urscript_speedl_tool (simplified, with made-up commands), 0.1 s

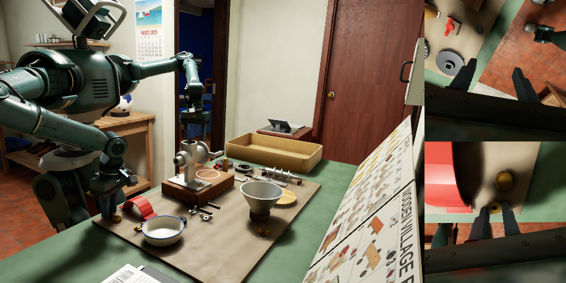R -291 427 746, -13 99 5, -34 0 -94, 23. L -65 316 1154, 0 100 0, -95 0 30, 62. Base. Camera 450, 1 27 96, 100 -3 0

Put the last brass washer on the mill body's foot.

right: speedl(in_tool([0.000, 0.000, 0.000, 0.00, 0.00, 0.00]), a=5)
right: rq_move(209)
left: speedl(in_tool([0.000, 0.000, 0.000, 0.00, 0.00, 0.00]), a=5)
left: rq_move(109)
set_base([0.000, 0.000, 0.00])
